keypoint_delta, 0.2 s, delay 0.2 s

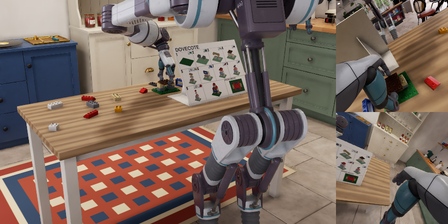R 651 242 1797, 0 100 0, -26 0 97, 119, tips 21 -14 152, 30 130 154, 6 130 155. L -11 541 1902, -6 100 -2, -55 -2 83, 38, tips 22 -19 141, 23 -98 142, 9 -56 80. Base. Camera 594, 0 35 94, 100 0 0

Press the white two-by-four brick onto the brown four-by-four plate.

R500500500 L500463500492500512507501489t499510512i498491513m500501511 B500500500
